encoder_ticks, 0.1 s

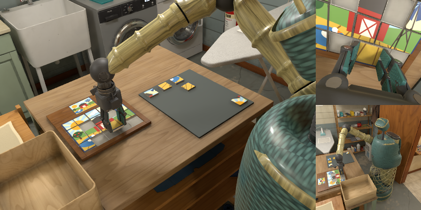R joints 125 7 53 93 129 63 67, 722 124 57, 0 -1 -100, -5 -100 1, 50. Torso joints 518. Base. Camera -112 534 794, 64 -48 -59, -65 -76 -8
3476,2126,2652,3102,3512,2767,2808,50,518,0,0,2048

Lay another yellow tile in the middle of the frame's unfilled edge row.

3469,2109,2657,3095,3511,2759,2819,46,518,0,0,2048
